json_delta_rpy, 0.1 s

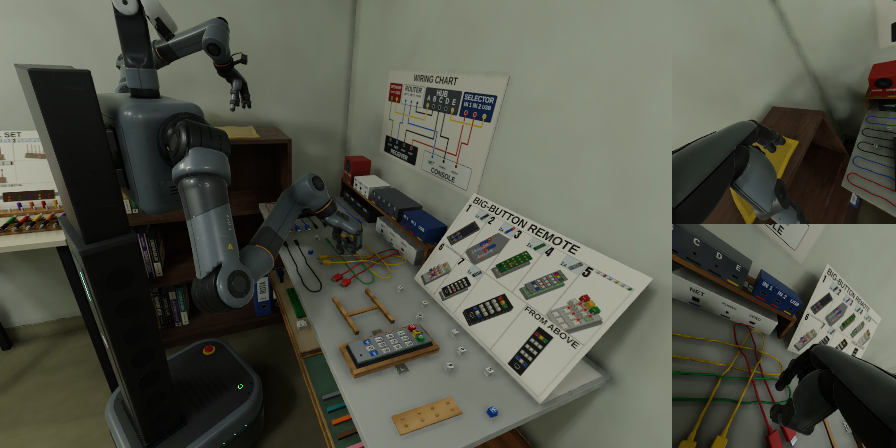R 396 -371 78, 5 -4 -100, 59 -80 6, 9, tips 17 29 124, 25 64 125, 6 44 75, -13 40 67. L 428 216 411, 0 0 -100, -82 -57 0, 96, tips 17 13 122, 29 -106 123, 6 -107 125, -18 -107 121. Camera -232 -870 555, 67 59 -44, 68 -73 6

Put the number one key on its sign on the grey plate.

{"right": {"position": {"x": 6.7, "y": 20.5, "z": -0.2}, "rotation": {"roll": -0.3, "pitch": -0.1, "yaw": -0.8}}}
